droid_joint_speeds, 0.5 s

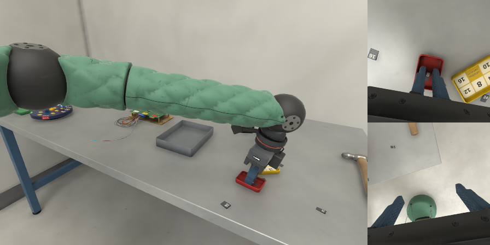R joints 100 53 -88 100 -83 98 -132, 794 -312 245, 0 0 -100, 0 -100 0, 110. L joints 90 13 -100 68 85 -89 -42, 939 -10 18, 3 20 -98, 99 -12 1, 15. Torso joints 572. Camera 460 -94 381, 77 50 -40, 55 -84 1

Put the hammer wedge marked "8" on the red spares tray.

[0.00, 0.00, 0.00, 0.00, 0.00, 0.00, 0.00, 0.00, 0.04, 0.07, 0.04, 0.12, 0.04, -0.03, 0.01, 0.71, 0.002]
